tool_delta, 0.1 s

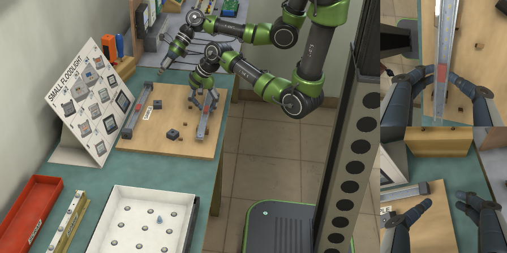R -113 970 1691, -50 85 15, 29 0 96, 44, tips 0 -31 145, 12 30 146, -12 30 146. L 51 998 1453, 12 99 -1, -98 12 16, 20, tips 0 15 143, 12 -23 146, -12 -22 147. Base. Camera 1062, 0 60 80, 100 0 0

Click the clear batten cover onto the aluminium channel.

R500500501500500500501t500500500i500500500m500500500 L500502512500501500485t500474487i500527490m500527489 B500500500
